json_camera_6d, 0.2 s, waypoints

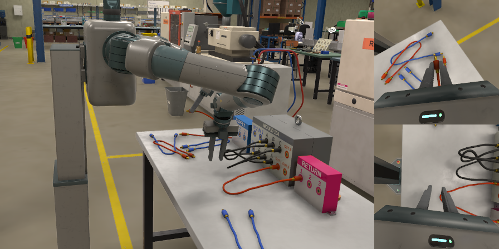R 115 131 1542, -9 83 56, 98 -2 19, 32. L 30 -82 2149, -52 80 29, 10 -28 96, 17. Base. Camera 1544, 3 -96 -28
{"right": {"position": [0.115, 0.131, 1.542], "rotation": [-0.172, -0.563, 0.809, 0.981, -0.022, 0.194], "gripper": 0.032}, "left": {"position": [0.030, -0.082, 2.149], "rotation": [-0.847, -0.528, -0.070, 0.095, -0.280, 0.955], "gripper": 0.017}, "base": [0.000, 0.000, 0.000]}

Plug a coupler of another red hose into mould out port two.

{"right": {"position": [0.115, 0.131, 1.542], "rotation": [-0.172, -0.563, 0.808, 0.981, -0.022, 0.193], "gripper": 0.032}, "left": {"position": [0.031, -0.160, 2.137], "rotation": [-0.801, -0.587, 0.114, 0.317, -0.255, 0.914], "gripper": 0.000}, "base": [0.000, 0.000, 0.000]}
